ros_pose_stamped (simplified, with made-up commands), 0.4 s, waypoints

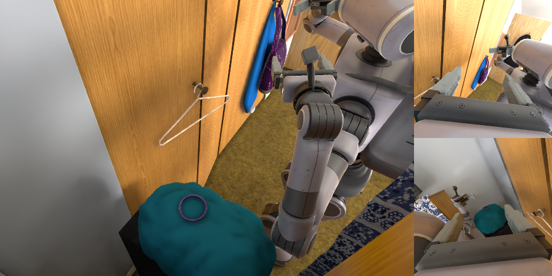R 272 -1 1333, 20 98 -7, 91 -21 -35, 94. L 215 281 1316, 46 -88 -7, -87 -47 13, 94. Camera 126 854 1642, 32 -59 -74, -85 -53 5
right_pose: {position: {x: 0.2715, y: -0.0015, z: 1.3328}, orientation: {x: -0.639, y: -0.356, z: -0.443, w: 0.518}}
right_gripper: {position: 0.0940}
left_pose: {position: {x: 0.2150, y: 0.2806, z: 1.3157}, orientation: {x: 0.650, y: -0.335, z: 0.558, w: 0.391}}
left_gripper: {position: 0.0940}

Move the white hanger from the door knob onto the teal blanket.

right_pose: {position: {x: 0.2716, y: -0.0015, z: 1.3428}, orientation: {x: -0.639, y: -0.356, z: -0.443, w: 0.518}}
left_pose: {position: {x: 0.2149, y: 0.2805, z: 1.3258}, orientation: {x: 0.650, y: -0.335, z: 0.558, w: 0.391}}
